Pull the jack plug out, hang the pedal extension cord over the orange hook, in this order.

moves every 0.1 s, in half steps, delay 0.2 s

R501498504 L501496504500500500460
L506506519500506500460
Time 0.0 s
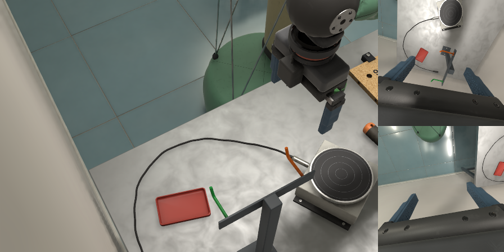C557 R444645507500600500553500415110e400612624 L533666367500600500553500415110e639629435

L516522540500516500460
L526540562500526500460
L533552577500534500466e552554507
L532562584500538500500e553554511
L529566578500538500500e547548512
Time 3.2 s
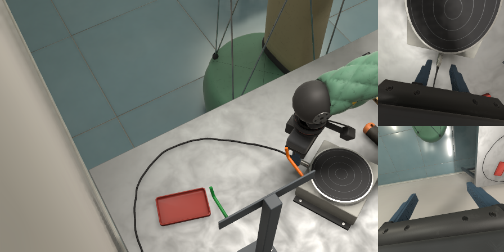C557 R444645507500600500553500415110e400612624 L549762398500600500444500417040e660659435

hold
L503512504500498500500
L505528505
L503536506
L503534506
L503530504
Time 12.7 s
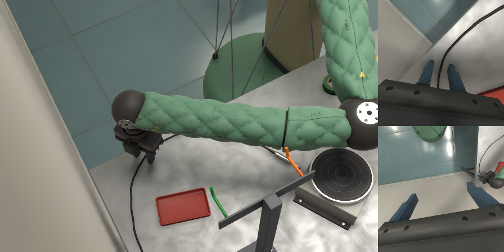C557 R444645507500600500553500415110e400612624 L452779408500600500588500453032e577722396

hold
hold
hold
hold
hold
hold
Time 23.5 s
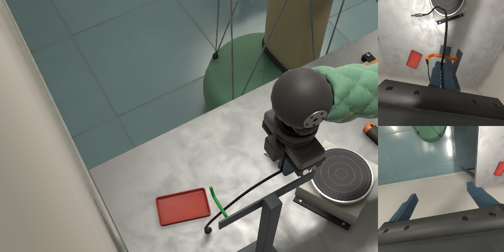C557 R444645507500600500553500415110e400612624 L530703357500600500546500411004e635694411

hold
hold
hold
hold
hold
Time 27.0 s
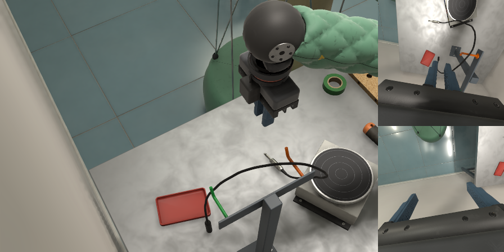C557 R444645508500600500553500415110e400612624 L518686380500600499546499411016e628684408

hold
L499496506
hold
hold
hold
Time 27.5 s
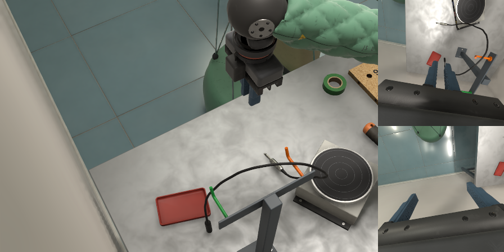C557 R444645507500600500553500415110e400612624 L515686386500600500546500411016e627683407

hold
hold
hold
L501496504
hold
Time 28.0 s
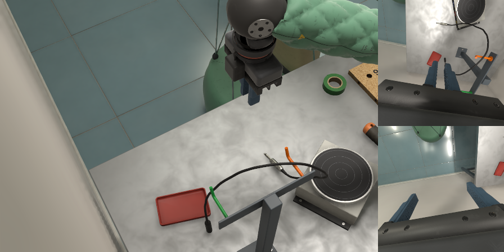C557 R444645507500600500553500415110e400612624 L515686386500600500546500411016e627683407

hold
hold
hold
hold
hold
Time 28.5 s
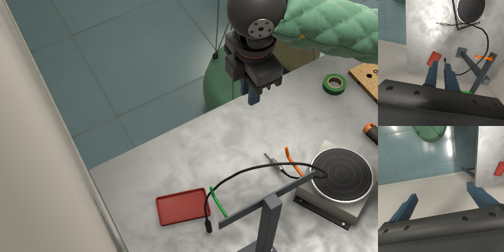C557 R444645507500600500553500415110e400612624 L515686386500600500546500411016e627683407

hold
hold
hold
hold
hold
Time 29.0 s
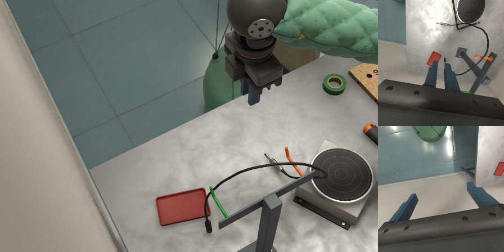C557 R444645507500600500553500415110e400612624 L515686386500600500546500411016e627683407

hold
hold
hold
hold
hold
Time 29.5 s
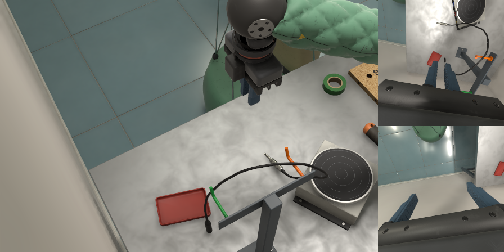C557 R444645507500600500553500415110e400612624 L515686386500600500546500411016e627683407

hold
hold
hold
hold
hold
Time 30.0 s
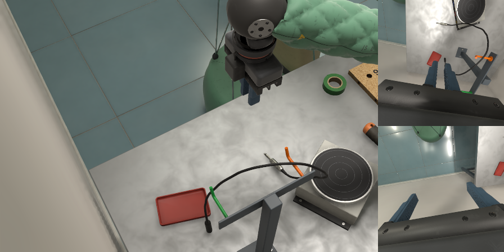C557 R444645507500600500553500415110e400612624 L515686386500600500546500411016e627683407

hold
hold
hold
hold
hold
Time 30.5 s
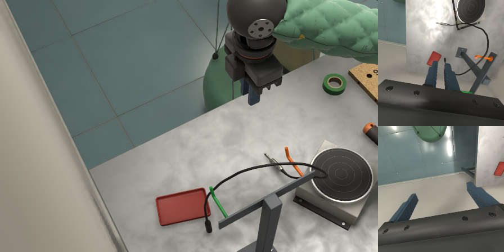C557 R444645507500600500553500415110e400612624 L515686386500600500546500411016e627683407

hold
hold
hold
hold
hold
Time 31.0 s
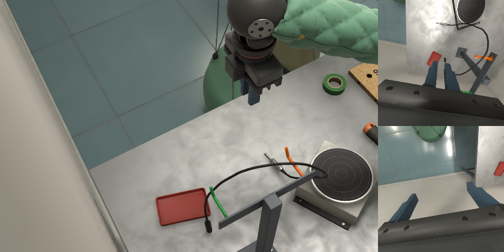C557 R444645507500600500553500415110e400612624 L515686386500600500546500411016e627683407

hold
hold
hold
hold
hold
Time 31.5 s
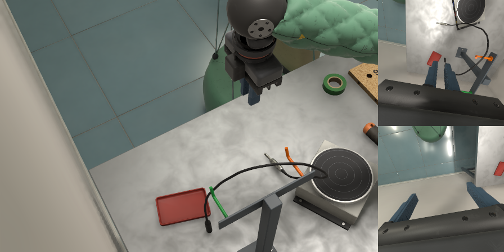C557 R444645507500600500553500415110e400612624 L515686386500600500546500411016e627683407

hold
hold
hold
hold
hold
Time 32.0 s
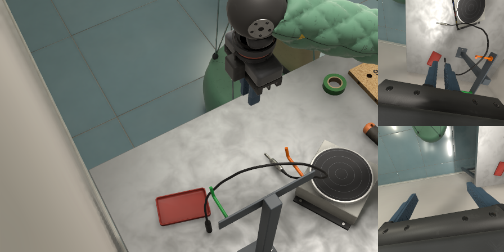C557 R444645507500600500553500415110e400612624 L515686386500600500546500411016e627683407

hold
hold
hold
hold
hold
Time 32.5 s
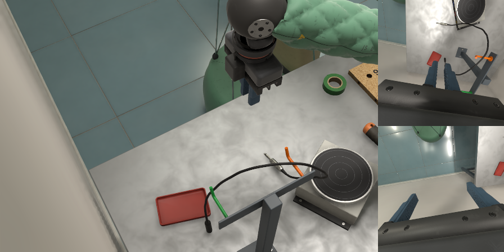C557 R444645507500600500553500415110e400612624 L515686386500600500546500411016e627683407

hold
hold
hold
hold
hold
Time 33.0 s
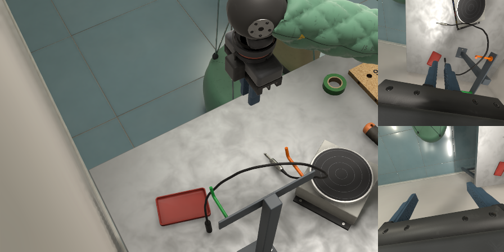C557 R444645507500600500553500415110e400612624 L515686386500600500546500411016e627683407

done
